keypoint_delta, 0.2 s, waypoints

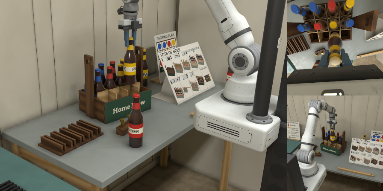R -56 374 1694, 0 100 0, 75 0 67, 31. Base. Camera 733, 1 35 94, 100 -2 0

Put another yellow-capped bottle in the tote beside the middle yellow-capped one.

R500502499523501521477501480 B500500500
